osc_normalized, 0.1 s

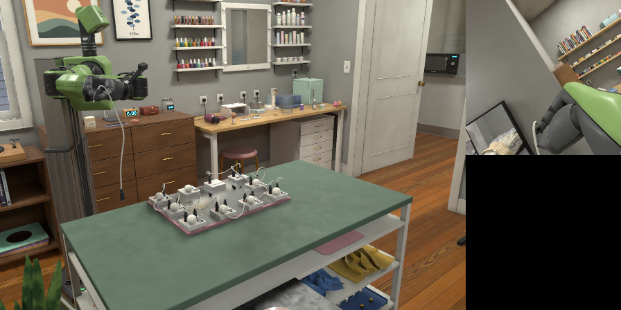R 308 -807 1291, 13 -97 -22, -91 -21 35, 1, tips 14 34 124, 16 56 126, 7 45 66, -10 41 59. Base. Camera 618 -1788 1415, 4 96 -29, 100 -5 -2

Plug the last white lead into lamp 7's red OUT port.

[-0.009, 0.025, -0.030, 0.004, 0.043, -0.015, 1.00, 0.000, 0.000, 0.000, 0.000, 0.000, 0.000, 0.000, 0.000, 0.000, 0.000, 0.000, 0.000, 0.000, 0.000, 0.000]
